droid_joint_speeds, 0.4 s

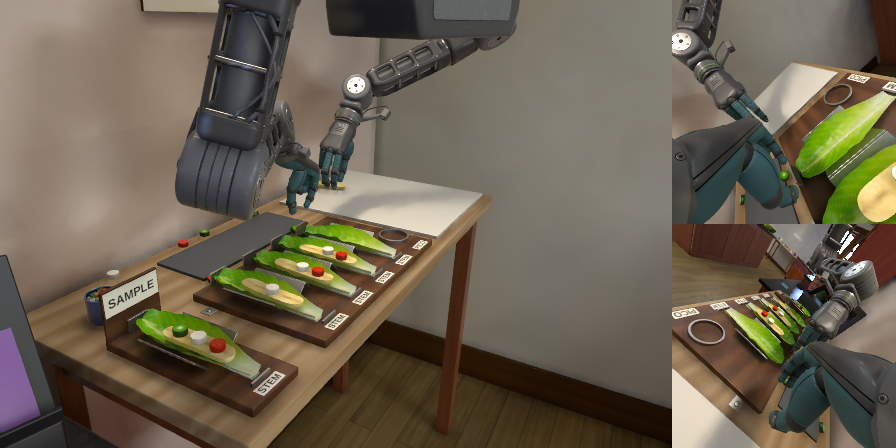R joints 27 66 -68 111 94 -45 -83, 327 -216 110, 11 4 -99, -25 97 1, 42, tips 15 20 124, 24 76 126, 6 77 125, -10 40 65. L joints 2 20 -53 110 27 -60 -35, 294 -53 96, 13 2 -99, -9 100 1, 20, tips 15 -21 124, 15 -70 125, 6 -43 73, -10 -41 65. Torso joints 582. Base. Camera -430 745 479, 57 -73 -37, -78 -62 2

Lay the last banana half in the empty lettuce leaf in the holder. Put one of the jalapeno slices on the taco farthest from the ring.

[0.09, -0.10, 0.21, -0.62, 0.46, -0.36, -0.84, 0.52, 0.000, 0.000, 0.000, 0.000, 0.001, 0.000, 0.000, 0.000, 0.000, 0.000, 0.000, 0.000, 0.25, -0.33, -0.01, -0.41, -0.05, 0.02, 0.02, 0.79, 0.000, 0.009, 0.003, 0.000, -0.011, 0.002, 0.000, 0.000, 0.005, 0.000, 0.000, 0.003, 0.000, 0.000, 0.000, 0.000]
